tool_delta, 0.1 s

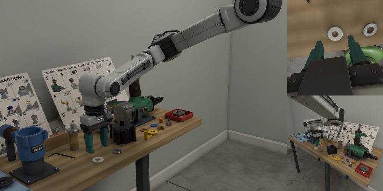R -178 497 1085, 0 100 0, 66 0 75, 56. Camera 555, -1 28 96, 100 3 0

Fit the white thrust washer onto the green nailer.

R502500514
